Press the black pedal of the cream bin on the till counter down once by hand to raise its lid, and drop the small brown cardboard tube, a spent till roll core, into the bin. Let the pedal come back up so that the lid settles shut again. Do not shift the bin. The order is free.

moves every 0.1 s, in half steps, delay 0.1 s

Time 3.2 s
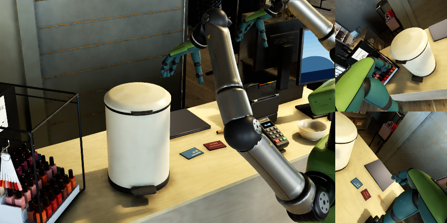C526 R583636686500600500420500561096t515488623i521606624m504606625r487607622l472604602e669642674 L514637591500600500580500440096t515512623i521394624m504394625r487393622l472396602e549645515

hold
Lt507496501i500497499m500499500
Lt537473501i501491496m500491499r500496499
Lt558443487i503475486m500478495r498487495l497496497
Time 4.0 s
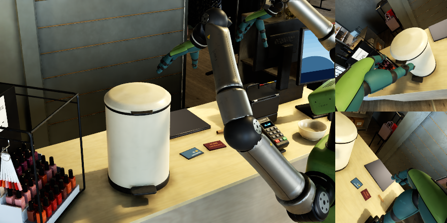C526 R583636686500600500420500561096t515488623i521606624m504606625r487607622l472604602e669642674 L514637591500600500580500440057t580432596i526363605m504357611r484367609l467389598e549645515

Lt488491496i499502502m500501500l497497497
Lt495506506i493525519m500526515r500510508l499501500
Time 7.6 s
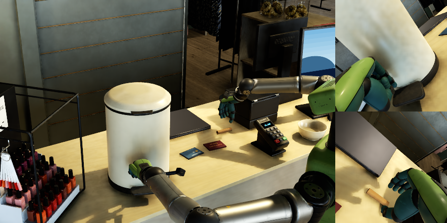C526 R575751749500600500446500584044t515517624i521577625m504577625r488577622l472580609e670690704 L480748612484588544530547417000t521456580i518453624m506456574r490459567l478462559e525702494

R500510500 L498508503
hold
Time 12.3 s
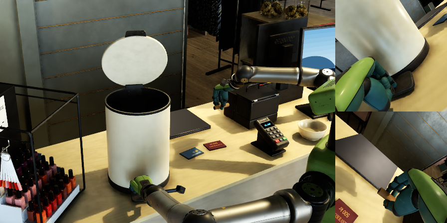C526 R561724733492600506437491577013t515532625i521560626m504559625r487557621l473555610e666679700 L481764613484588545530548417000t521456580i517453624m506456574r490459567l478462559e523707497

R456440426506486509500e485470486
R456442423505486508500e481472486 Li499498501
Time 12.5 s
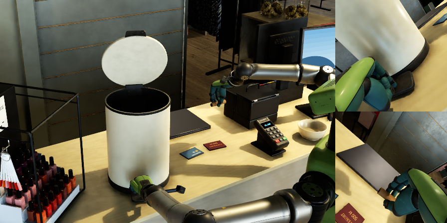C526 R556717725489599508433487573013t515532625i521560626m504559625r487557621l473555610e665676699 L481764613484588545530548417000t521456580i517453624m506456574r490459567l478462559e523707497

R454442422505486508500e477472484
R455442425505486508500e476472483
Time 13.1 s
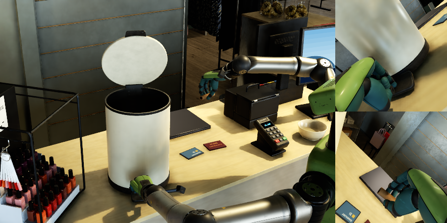C526 R543699701479597512425476562013t515532625i521560626m504559625r487557621l473555610e657667694 L481764612484588545530548417000t521456580i517452625m506456574r490459567l478462559e524707496

R455442428506486509500e467472473 Li500499500
R455442428506486509500e466474472
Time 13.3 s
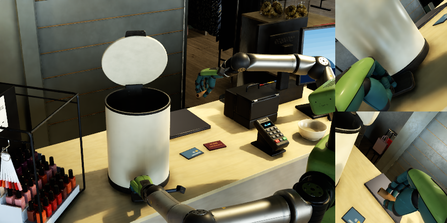C526 R536691691475596513422472556013t515532625i521560626m504559625r488558621l473555610e652663689 L481764612484588545530548417000t521456580i517452625m506456574r490459567l478462559e524707496

R455442425505486508500e465474469
R455442425505486508500e464474466
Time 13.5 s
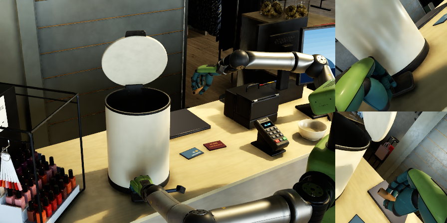C526 R533686685472595513420469552013t515532625i521560626m504559625r488558621l473555610e650661688 L481764612484588545530548417000t521456580i517451625m506456574r490459567l478462559e524707496

R456444426506486509500e463476465 Li499500500
R454444427506486509500e462478462 Li500501500
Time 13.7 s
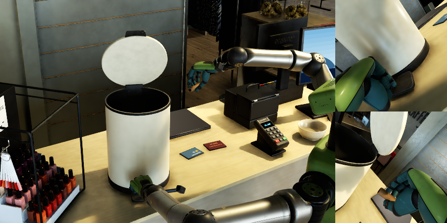C526 R528680676468594513419466547013t515532625i521560626m504559625r488558621l473555610e646658684 L481764612484588545530548417000t521456580i517451625m506456574r490459567l478462559e523707496

R451446427506486509500e457480459
R445450429505486510500e453484454
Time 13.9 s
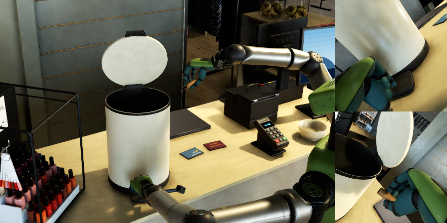C526 R523673668465593514417462542013t515532625i521560626m504559625r488558621l473555610e641656680 L481764612484588545530548417000t521456580i517452625m506456574r490459567l478462559e523707496

R438456429505486510500 Li500499500
R429466435506488509500
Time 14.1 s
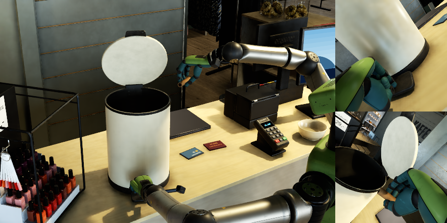C526 R516668660461591514417459537013t515532625i521560626m504559625r488558621l473555610e636654675 L481764612484588545530548417000t521456580i517452625m506456574r490459567l478462559e523707496

R418478442506486509500
R409498458506486509500e428520449 Li500501500
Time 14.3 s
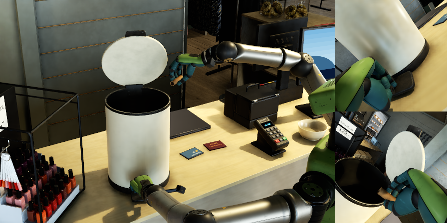C526 R508664653458589514416455532013t515532625i521560626m504559625r488558621l473555610e629654669 L481764612483588545530548417000t521456580i517451625m506456574r490459567l478462559e523707496

R403518471505488508500e427528450
R405534479503492507500e425544454 Li500502499
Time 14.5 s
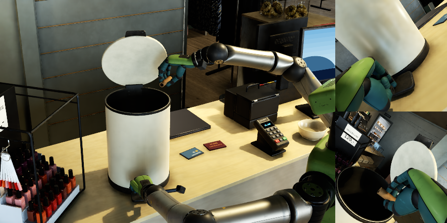C526 R495665648454588513416452525013t515532625i521560626m504559625r488558621l473555610e617658661 L481764612484588545530548417000t521456580i517452625m506456574r490459567l478462559e523707496

R411548485504494505500e425562461 Li500501500
R431558490e439566477
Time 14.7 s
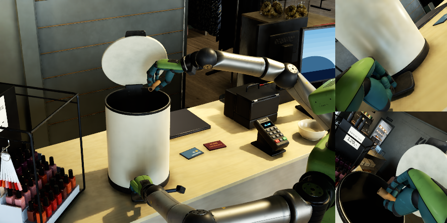C526 R488669646453587513416451523013t515532625i521560626m504559625r488558621l473555610e613660658 L481764613484588545530548417000t521456580i517452625m506456574r490459567l478462559e523707496

R454560495e460552489 Li500501500
R472550499 Li500501500
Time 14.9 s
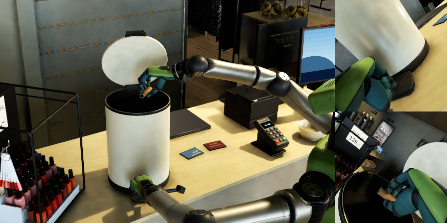C526 R480677645452587513416450522013t515532625i521560626m504559625r488558621l473555610e604670655 L481764613484588545530548417000t521456580i517452625m506456574r490459567l478462559e523707496

R484536499
hold
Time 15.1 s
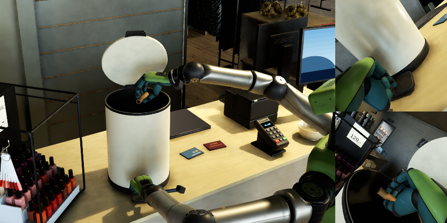C526 R479680645452587514416450522013t515532625i521560626m504559625r488558621l473555610e603671655 L481764613484588545530548417000t521456580i517452625m506456574r490459567l478462559e523707496

R499506502
hold
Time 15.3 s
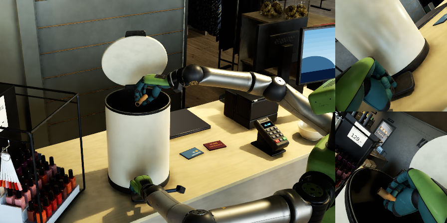C526 R478681645452587514416450522013t515532625i521560626m504559625r488558621l473555610e603672655 L481764613484588545530548417000t521456580i517452625m506456574r490459567l478462559e523707496

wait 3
R497502501
hold
hold
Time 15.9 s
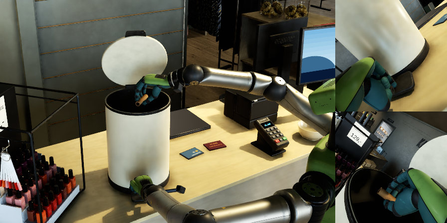C526 R478681645452586514416450522013t515532625i521560626m504559625r488558621l473555610e603672655 L481764613484588545530548417000t521456580i517452625m506456574r490459567l478462559e523707496

hold
Rt500512496i499493498m500498499r500499500
Rt500503500i500498500m500499500
Rt500499500i500501500m500501500r500501500l500501500
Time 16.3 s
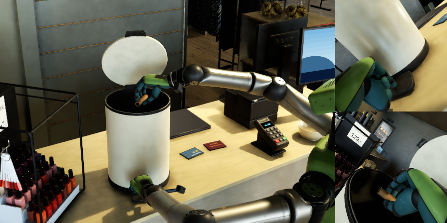C526 R478682645452586514416450522013t515532625i521560626m504559625r488558621l473555610e603672655 L481764613484588545530548417000t521456580i517452625m506456574r490459567l478462559e523707496

Rt500499500i500501500m500501500r500502500l500502500
Rt500499500i500502500m500502500r500503500l500503500
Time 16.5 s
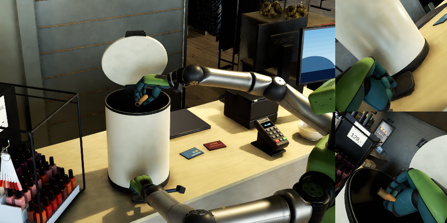C526 R478682645452586514416450522015t515530625i521561626m504560626r488558621l473555610e603672655 L481764613484588545530548417000t521456580i517452625m506456574r490459567l478462559e523707496

Rt500498500i500503500m500503500r500503500l500503500
Rt500494499i500507499m500507499r500507500l500509500
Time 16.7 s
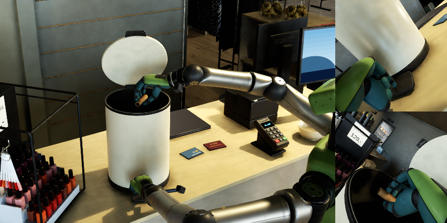C526 R478682645452586514416450522017t515529625i521562626m504561626r488560621l473556610e603672655 L481764613484588545530548417000t521456580i517452625m506456574r490459567l478462559e523707496

Rt500493499i500508499m500509499r500510500l498514500
Rt500495499m500507500l499512500
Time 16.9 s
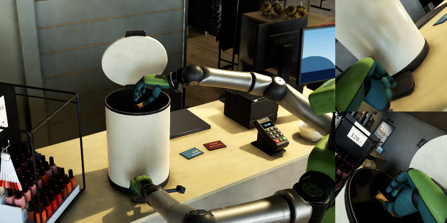C526 R478682645452586514416450522024t515526625i521566626m504565625r488564621l473562610e603672655 L481764613484588545530548417000t521456580i517452625m506456574r490459567l478462559e523707496

Rt500498500l500508500
hold
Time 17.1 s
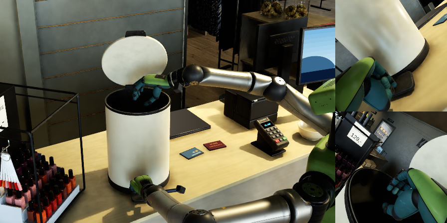C526 R478682645452586514416450522031t515523624i521570625m504569625r488569621l472569610e603672655 L481764613484588545530548417000t521456580i517452625m506456574r490459567l478462559e523707496

hold
hold
